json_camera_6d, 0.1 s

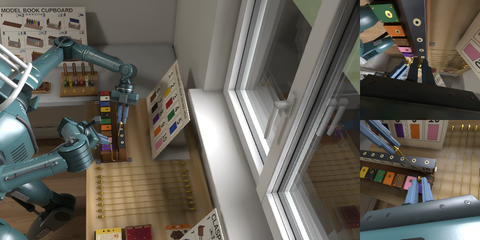R -301 82 1657, 52 26 81, 55 62 -55, 10. L -243 3 1714, -14 99 9, 99 15 -4, 10. Base. Camera 1349, 8 -72 -69
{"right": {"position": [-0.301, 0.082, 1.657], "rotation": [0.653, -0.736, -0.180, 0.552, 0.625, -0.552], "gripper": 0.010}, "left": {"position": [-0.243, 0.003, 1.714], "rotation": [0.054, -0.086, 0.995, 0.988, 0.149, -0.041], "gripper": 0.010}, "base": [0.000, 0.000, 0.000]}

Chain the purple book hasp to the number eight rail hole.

{"right": {"position": [-0.300, 0.090, 1.662], "rotation": [0.653, -0.736, -0.180, 0.552, 0.625, -0.552], "gripper": 0.000}, "left": {"position": [-0.244, 0.008, 1.721], "rotation": [0.052, -0.071, 0.996, 0.988, 0.149, -0.041], "gripper": 0.000}, "base": [0.000, 0.000, 0.000]}
